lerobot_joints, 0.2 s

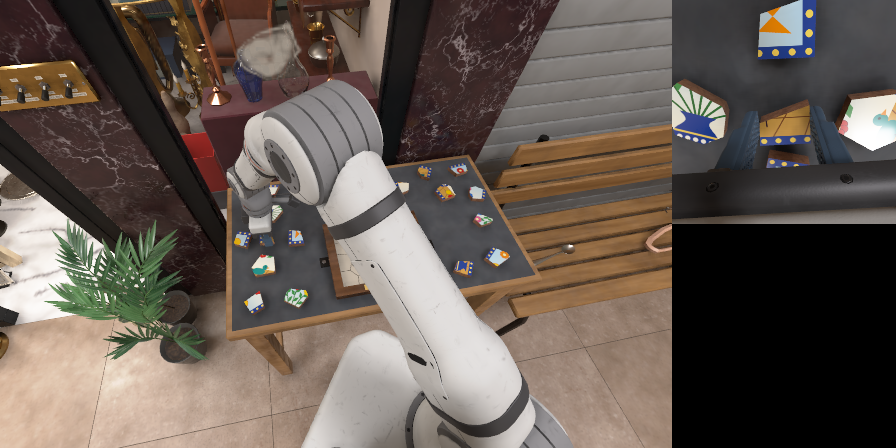R joints -66 49 94 0 37 123, 294 535 34, 1 0 -100, -83 -56 -1, 44. Torso joints 501. Base. Head 26 57. Camera -13 182 739, 49 24 -84, 44 -90 0
{"j1.pos": -66.5, "j2.pos": 48.6, "j3.pos": 93.5, "j4.pos": -0.4, "j5.pos": 37.4, "j6.pos": 123.0, "grip.pos": 40, "t1.pos": 500.5, "forward.pos": 0.0, "left.pos": 0.0, "turn_left.pos": 0.0, "pan.pos": 26.4, "tilt.pos": 56.6}

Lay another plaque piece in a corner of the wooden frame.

{"j1.pos": -66.1, "j2.pos": 45.6, "j3.pos": 95.1, "j4.pos": -0.4, "j5.pos": 38.9, "j6.pos": 120.6, "grip.pos": 34, "t1.pos": 500.5, "forward.pos": 0.1, "left.pos": 0.0, "turn_left.pos": 0.0, "pan.pos": 26.2, "tilt.pos": 56.6}
